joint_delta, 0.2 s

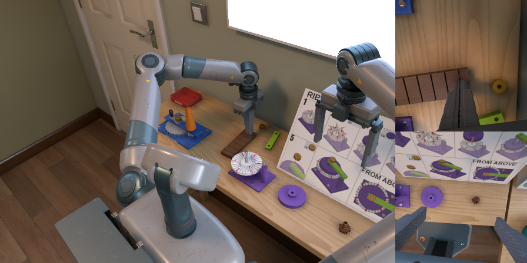R joints 134 26 -98 95 -50 99 -111, 509 -101 275, 0 0 -100, 0 -100 0, 128. L joints -56 134 53 98 -68 77 -39, 612 330 32, 0 0 -100, 99 16 0, 0. Torso joints 476. Camera -167 -434 944, 44 64 -63, 76 -64 -11

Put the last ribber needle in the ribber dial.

L511501502498508510498500
